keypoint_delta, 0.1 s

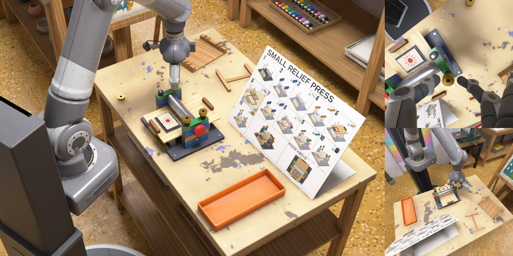R -59 1154 1379, 0 100 1, 5 -1 100, 36, tips 0 -31 176, 30 124 157, 0 28 178, -30 125 157. Base. Camera 1305, 0 71 71, 100 0 0

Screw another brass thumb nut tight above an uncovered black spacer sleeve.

R499500500526500501473500500t500500500i500500501m500499500r500500500
